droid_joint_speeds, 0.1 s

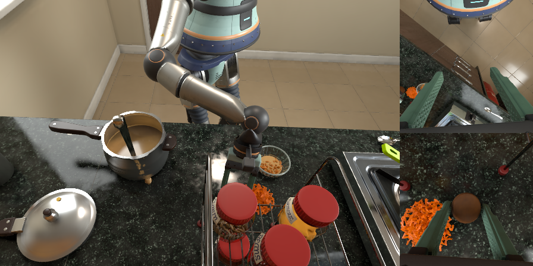R joints 53 54 -58 74 -137 79 79, 538 -494 880, 23 -40 -89, -86 -50 0, 51. L joints 137 5 -88 87 -43 97 -94, 282 -41 1258, 0 0 -100, 0 100 0, 80. Torso joints 392. Camera 661 -771 1480, -44 47 -76, 70 72 4

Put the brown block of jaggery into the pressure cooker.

[0.02, 0.34, 0.12, 0.64, 0.24, 0.36, 0.08, 0.41, 0.00, 0.00, 0.00, 0.00, 0.00, 0.00, 0.00, 0.00, 0.000]
